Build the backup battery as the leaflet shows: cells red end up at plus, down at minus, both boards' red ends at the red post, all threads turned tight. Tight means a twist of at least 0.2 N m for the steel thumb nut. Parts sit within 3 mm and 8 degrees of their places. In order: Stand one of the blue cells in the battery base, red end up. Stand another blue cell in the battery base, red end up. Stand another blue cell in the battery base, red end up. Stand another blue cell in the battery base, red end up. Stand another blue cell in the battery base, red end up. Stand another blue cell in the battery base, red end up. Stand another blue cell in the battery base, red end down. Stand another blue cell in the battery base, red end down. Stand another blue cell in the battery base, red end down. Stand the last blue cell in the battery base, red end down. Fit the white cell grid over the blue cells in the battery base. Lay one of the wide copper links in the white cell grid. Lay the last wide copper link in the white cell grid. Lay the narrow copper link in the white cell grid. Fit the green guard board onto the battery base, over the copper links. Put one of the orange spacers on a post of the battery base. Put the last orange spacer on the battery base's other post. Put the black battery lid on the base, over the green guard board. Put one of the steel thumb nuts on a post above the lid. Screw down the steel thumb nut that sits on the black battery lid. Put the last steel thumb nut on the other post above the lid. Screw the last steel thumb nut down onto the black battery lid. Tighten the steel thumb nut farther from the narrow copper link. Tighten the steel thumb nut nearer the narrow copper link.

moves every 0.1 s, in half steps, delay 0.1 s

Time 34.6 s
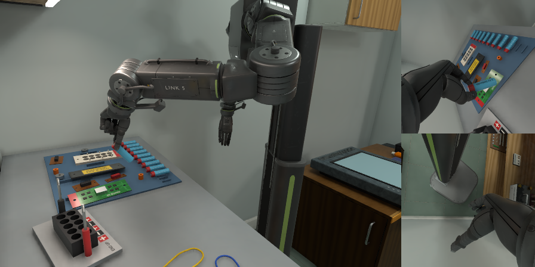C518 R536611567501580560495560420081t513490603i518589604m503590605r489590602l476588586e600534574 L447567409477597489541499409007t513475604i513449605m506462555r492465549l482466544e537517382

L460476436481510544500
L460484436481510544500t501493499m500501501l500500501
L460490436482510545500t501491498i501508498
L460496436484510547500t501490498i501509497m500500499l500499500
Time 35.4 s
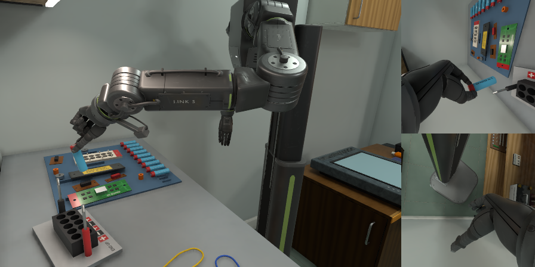C518 R536611567501580560495560420081t513490603i518589604m503590605r489590602l476588586e600533574 L433562388432570478530499405006t513474604i513449605m506463554r491464548l481465544e540523384

L469564450490506536500r500500499
L479588469492504525500
L489596485
L496590499
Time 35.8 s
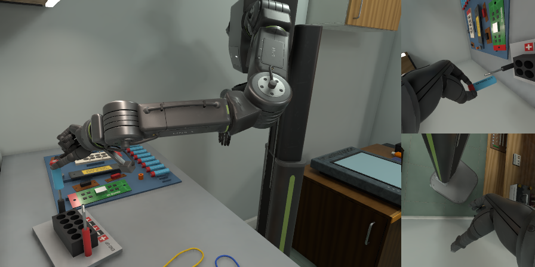C518 R536611567501580560495560420081t513490603i518589604m503590605r489590602l476588586e600533574 L427567379419555478526500403006t513474604i513449605m506463553r492464547l481465543e534534392

L499576504499500502500
L500550506
L502526504
hold
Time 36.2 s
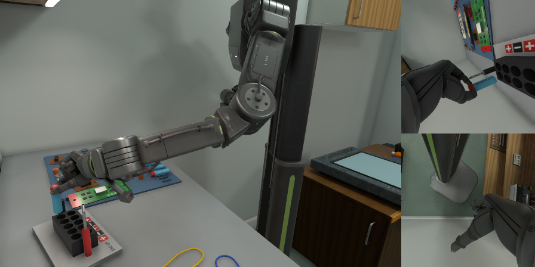C518 R535611567501580560495560420081t513490603i518589604m503590605r489590602l476588586e600533574 L426582378417551478525499403006t513474604i513449605m506463553r491464547l481465543e529539398

Lt500491498i501509498
Lt500494499i501505499
Lm500500501r500501501l501501501
L503498503498500499500i501506498m500500502r500501502
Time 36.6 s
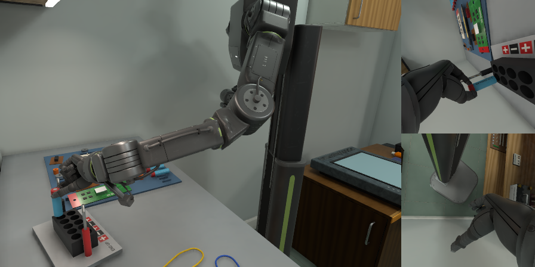C518 R536611567501580560495560420081t513490603i518589604m503590605r489590602l476588586e600534574 L426584378417551478526499403006t513475605i513448606m506463553r491464547l481465543e529540399

L505500504495500496500t500494498l501501502
L506500505
hold
L503498505498500499500
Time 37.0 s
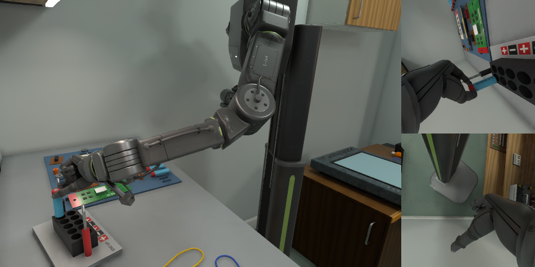C518 R535611567501580560495560420081t513490603i518589604m503590605r489590602l476588586e600534574 L426584378418552477526497403007t513475605i513448605m506463555r491465549l482466545e530540398

hold
hold
hold
L502498501503500500500
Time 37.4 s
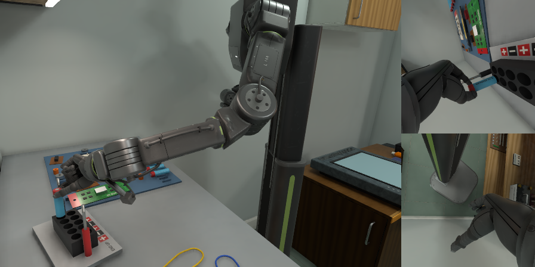C518 R536611567501580560495560420081t513490603i518589604m503590605r489590602l476588586e600534574 L427584378418552476526496403007t513475604i513448605m506463555r491465549l482466545e530539398

L503500500
L502504501
L502510501502500501500
L500512503
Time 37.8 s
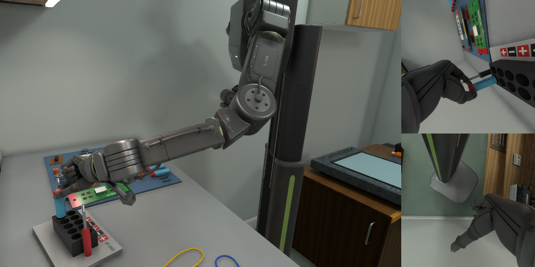C518 R536611567501580560495560420081t513490603i518589604m503590605r489590602l476588586e600534574 L427585378418553477526498403007t513475604i513448605m506463555r491465549l482466545e530540398

L500512503
hold
Li501507498m500500501
Lt502493498i501509497
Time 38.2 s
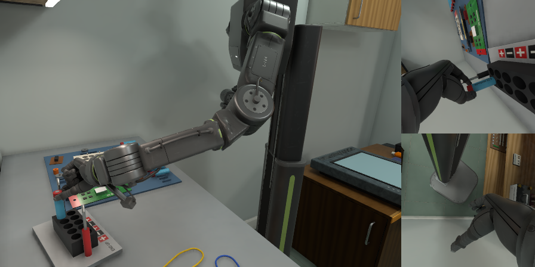C518 R536611567501580560495560420081t513490603i518589604m503590605r489590602l476588586e600533574 L427586378418552477526498403006t512474604i513448605m506463555r491465549l482466545e529540399

Lt503491498i502510497m500500499r500500499l500500499
Lt503490498i502511497m500500498l500499499
Lt503489497i502512496r500499498
L500496500t503488496i502513495l500499499
L500488500m500499499
L500482500i502513496
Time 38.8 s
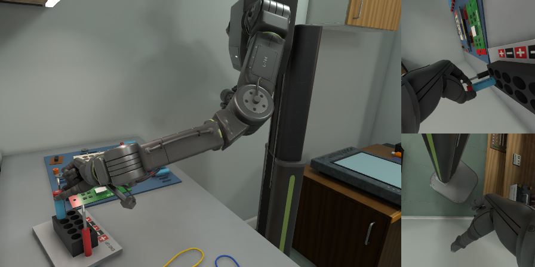C518 R536611567501580560495560420081t513490603i518589604m503590605r489590602l476588586e600534574 L427586378418552477526498403005t512474604i513449605m506463554r492464548l482465544e529540399

Lt502487496
hold
hold
hold
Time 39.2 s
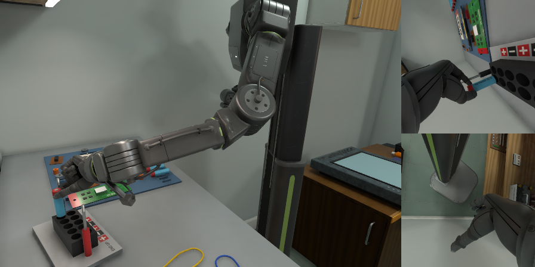C518 R535611567501580560495560420081t513490603i518589604m503590605r489590602l476588586e600534574 L427584378418553477526498403006t513474604i513449605m506462553r492464547l482465543e530540399

hold
L503500503497500503500
L503504503498500506500
L505508504498500506500
L503512503e499502504
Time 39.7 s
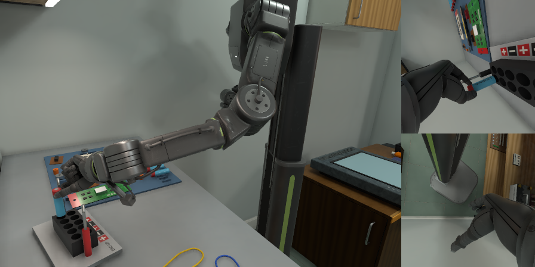C518 R535611567501580560495560420081t513490603i518589604m503590605r489590602l476588586e600534574 L427584378418552477526498403006t513474604i513449605m506462553r492464547l482465543e530540399

L503514503
L502512501
L502508501
hold
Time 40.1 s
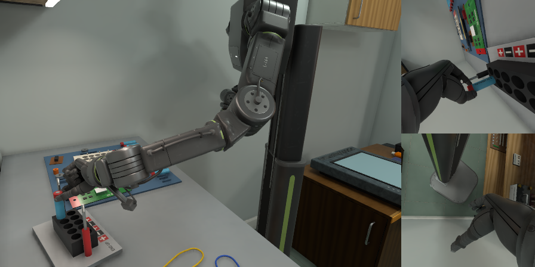C518 R536611567501580560495560420081t513490603i518589604m503590605r489590602l476588586e600533574 L427587378417550477526498403006t513474604i513449605m506462553r492464547l482465543e530541400

hold
hold
L502510501t501491497i502510497
L502520501t500497499i500503499
L500526503t500501500i500499500
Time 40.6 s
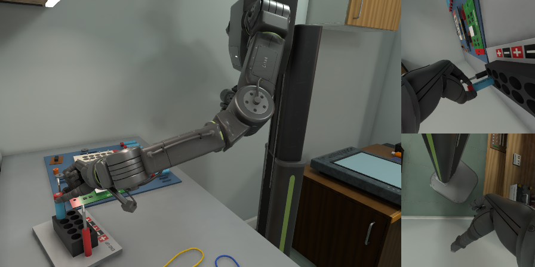C518 R536611567501580560495560420081t513490603i518589604m503590605r489590602l476588586e600533574 L427587378417550477526498403006t513474604i513449606m506462553r492464547l482465543e529541400

L500522503t500501500
L500514503t500502500i500498500
L502502501t500502500i500498500
L500476503t500503500i500497500
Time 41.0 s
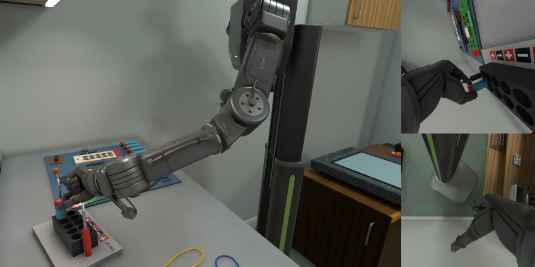C518 R535611567501580560495560420081t513490603i518589604m503590605r489590602l476588586e600533574 L427591378417550477526498403009t513476604i513447606m506462553r492464547l482465543e527542402

L502448504t500502500i500496500m500500501r500501501l500501501
L505420507500500497500t500501500m500499503r500500503l500500502
L510408516501498493500m500502506r500502505l500501503e553464451
L519418540504496480500m500502506r500501503e557450443
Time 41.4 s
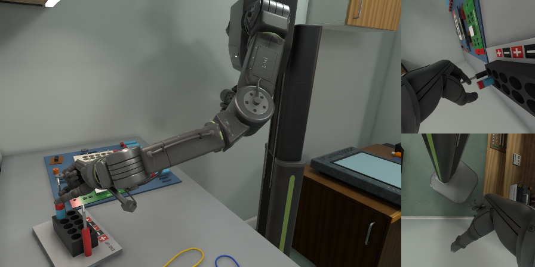C518 R535611567501580560495560420081t513490603i518589604m503590605r489590602l476588586e600533574 L427586378417550476526497403013t513478604i513443606m506462554r492464548l481465544e530540399

L529438564509492468500m500503505r500502503l501502504
L538464582512492458500m500501503r500501503
L541482588515490455500t499500500l501501503
L542492586515490455500
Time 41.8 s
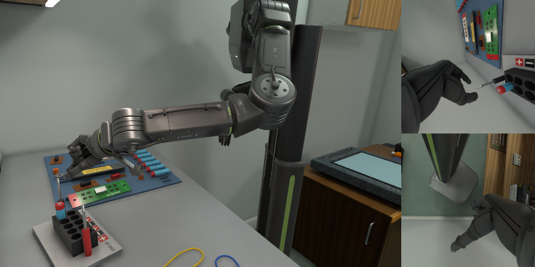C518 R536611567501580560495560420081t513490603i518589604m503590605r489590602l476588586e600533574 L431575386426562475529496404012t513479604i513442606m506465560r492466553l482467548e539532390

L541498585516488453500m499499501r500500501l500500501
L541502585518488455500r500500501
L541506585518488455500
L541510585518490455500
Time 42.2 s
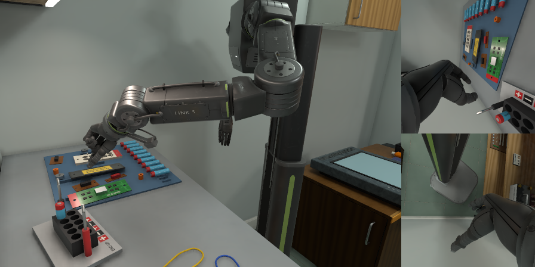C518 R536611567501580560495560420081t513490603i518589604m503590605r489590602l476588586e600533574 L438575400446581477535497406013t512479604i513442606m505464562r492467555l482467550e540524385

L539514583519490456500m500500501
L539520583521488454500
L539524583522488456500
L539528583522488456500
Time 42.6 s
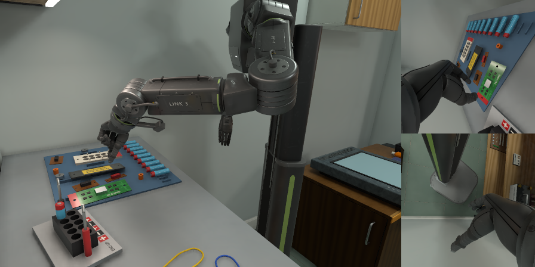C518 R536611567501580560495560420081t513490603i518589604m503590605r489590602l476588586e600533574 L445578413468593484540497408013t512479604i513442606m505464562r492467555l482467550e537524385

L540532582522488456500
L540534582522488456500
L540536582524488457500
L539538583525488458500
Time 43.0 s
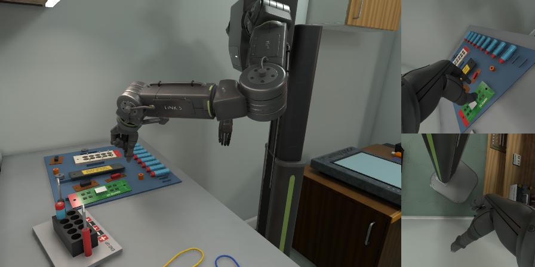C518 R536611567501580560495560420081t513490603i518589604m503590605r489590602l476588586e600533574 L452583427493600494545498411013t512479604i513442606m505464562r492467555l482467550e534528389

L539540581525488458500
L539544581524488460500
L537548577524488463500
L530554563520490470500
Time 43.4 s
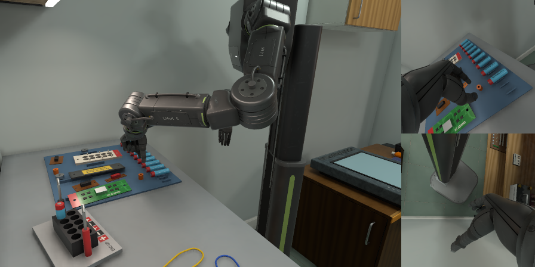C518 R536611567501580560495560420081t513490603i518589604m503590605r489590602l476588586e600533574 L458588438513599507550499414013t512479604i513442606m505464562r492467555l482467550e531534394

L523554546515492479500
L515540526509496487500
hold
hold
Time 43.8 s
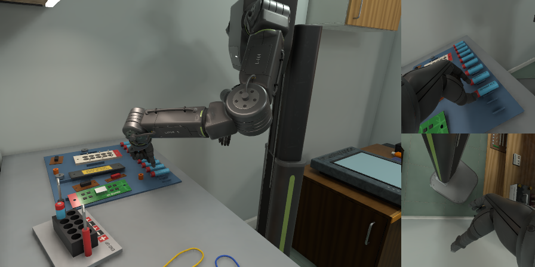C518 R536611567501580560495560420081t513490603i518589604m503590605r489590602l476588586e600533574 L463597448529594518555500416013t512479604i513442606m505464562r492467555l482467550e530540399

hold
L502500501
hold
L502510501t500502500i499498499
L502526501
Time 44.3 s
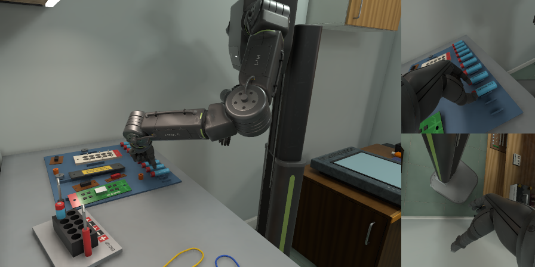C518 R536611567501580560495560420081t513490603i518589604m503590605r489590602l476588586e600533574 L464599449530593520555500417013t512479604i513442606m505464562r492467555l482467550e530541400

L502540501i500499500
L502546501
L502540501
L502526501
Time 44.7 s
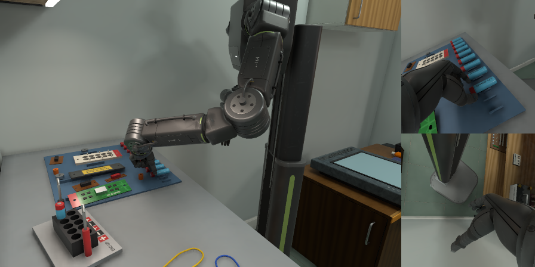C518 R536611567501580560495560420081t513490603i518589604m503590605r489590602l476588586e600533574 L464605449531593520555500417016t512480604i513440605m505464563r492467555l482467550e529543402

hold
hold
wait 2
Lt501496500i500505500
L500500500
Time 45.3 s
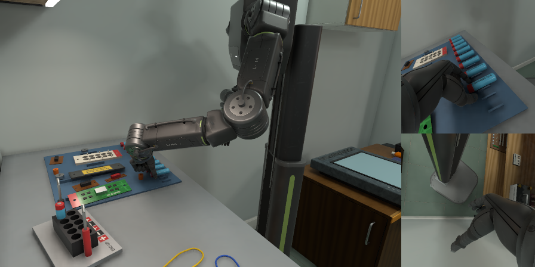C518 R536611567501580560495560420081t513490603i518589604m503590605r489590602l476588586e600533574 L464607449530593520555500417016t512480604i513441606m505464563r492467555l482467550e529544403

Lt500496500i500506500
Lt500496500i500506500
L502500501i500506500
Lt500497500i501506499
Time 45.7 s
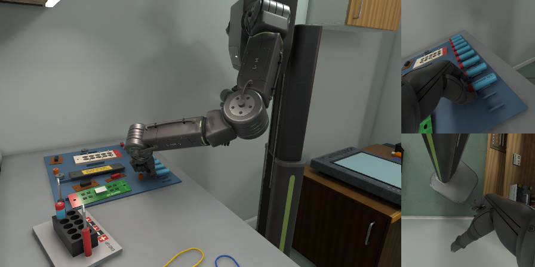C518 R536611567501580560495560420081t513490603i518589604m503590605r489590602l476588586e600533574 L464607449530593520555500417008t513476604i513446606m505464563r492467555l482467550e529544403

hold
Lt500492498i501509497m500500498r500499499l500500499
Lt501487496i502512495m500500497r500500497l501500498
L500494500499500502500
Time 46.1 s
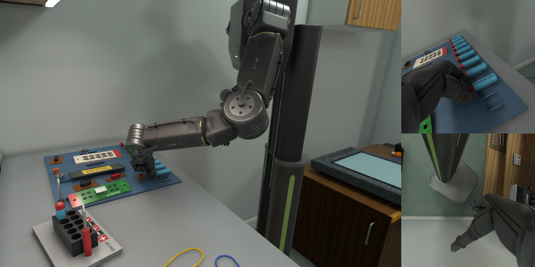C518 R536611567501580560495560420081t513490603i518589604m503590605r489590602l476588586e600533574 L464607449530593520555500417007t513476605i513449606m505464562r492466555l482467550e529544403

L500470497497498503500t501486496i502513496m500500497r500500498l501500498
L498442490498496506500t501487496m500500497r500500498l500500498
L495422472492490512500r500500498
L491414455486484520500t502487496m500500497r500500498l500500498
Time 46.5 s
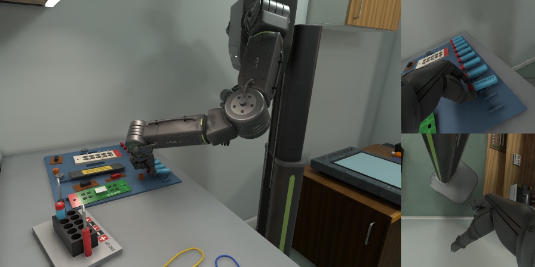C518 R535611567501580560495560420081t513490603i518589604m503590605r489590602l476588586e600533574 L464605449529594519556499417006t512475604i514449605m505464559r492466552l483467547e530542401

L488422440481478526500
L486432433477474530500m500500497r500500498l500499498
L485440429475472529500
L483444428472472529500
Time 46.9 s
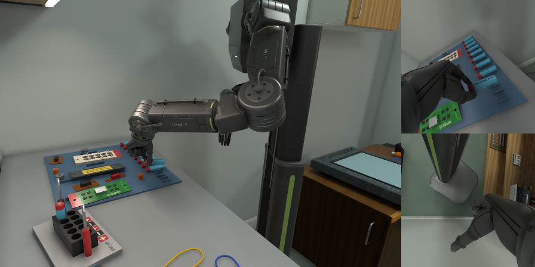C518 R536611567501580560495560420081t513490603i518589604m503590605r489590602l476588586e600533574 L462593441518598513563499422006t513475604i513449606m505463556r492466550l482467545e536534392

L483444428471474528500m500499498r500499499l500499499
L483446428471474528500
L482446429469474526500
L482446429468472525500
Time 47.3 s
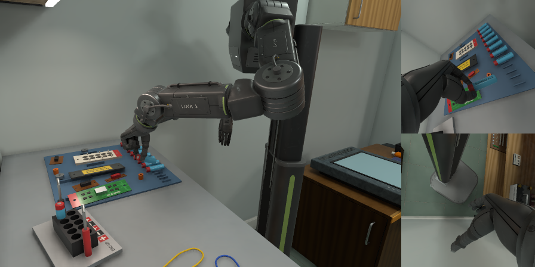C518 R536611567501580560495560420081t513490603i518589604m503590605r489590602l476588586e600533574 L458583427499600497576499435006t513475604i513449606m505463553r492466548l482466544e542525385

L480446431466472524500r500499499l500499499
L480448431466472524500
L480450431465474523500
L480452428463472521500
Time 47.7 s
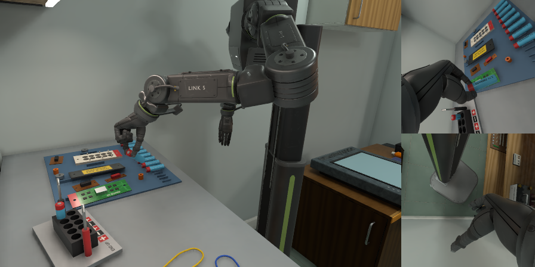C518 R536611567501580560495560420081t513490603i518589604m503590605r489590602l476588586e600533574 L455575416488598481584500446006t513475604i513449606m505462553r492465548l482465543e546518382

L480458428462472520500
L480462428462472517500
L479468429460472516500
L479474429460472513500
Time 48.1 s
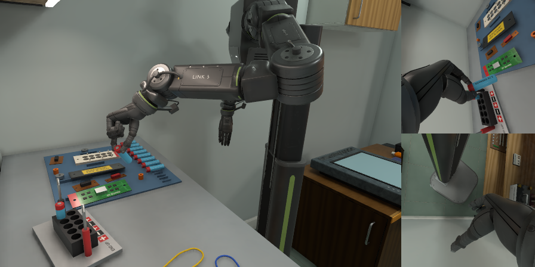C518 R536611567501580560495560420081t513490603i518589604m503590605r489590602l476588586e600533574 L452568404482590460591500459006t513475604i513449606m505462553r492465547l482465543e548517382

L477480428458472512500
L477486428460472510500
L477490428458472509500
L478496431458472509500
